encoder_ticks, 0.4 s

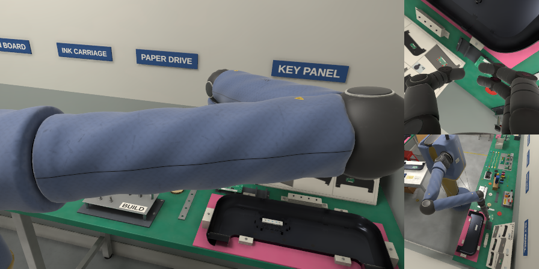R joints 112 72 -118 120 -71 -26 11, 712 -531 112, 43 -20 -88, -46 79 -41, 24, tips 0 -24 158, 15 22 160, -15 22 160. Torso joints 646. Base. Camera -143 -681 680, 84 29 -45, 33 -94 2
3318,2870,705,3418,1241,1757,2174,24,0,-24,158,15,22,160,-15,22,160,646,0,0,2048

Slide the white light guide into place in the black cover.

3309,2929,720,3455,1228,1685,2547,20,0,-23,158,15,21,159,-15,19,160,645,0,0,2048
